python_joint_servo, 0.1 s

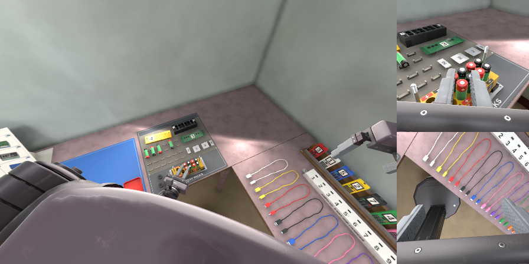R joints -19 130 25 116 -73 33 137, 418 -325 1256, 0 0 -100, 0 -100 0, 110. L joints -10 39 -73 91 68 -4 37, 360 185 896, 96 -3 -27, -3 -100 -1, 21. Torso joints 907. Base. Head 20 54. Camera 122 24 1608, 54 20 -81, 34 -94 0
right.servo_j([-0.334, 2.263, 0.441, 2.023, -1.266, 0.580, 2.387])
right.gripper.move(0.110)
left.servo_j([-0.174, 0.677, -1.271, 1.584, 1.191, -0.065, 0.647])
left.gripper.move(0.021)
torso.move(0.907)
base.move(0.000, 0.000, 0.000)
head.move(0.351, 0.950)

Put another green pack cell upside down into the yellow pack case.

right.servo_j([-0.336, 2.265, 0.443, 2.021, -1.265, 0.581, 2.387])
left.servo_j([-0.137, 0.842, -1.294, 1.737, 1.092, -0.126, 0.525])
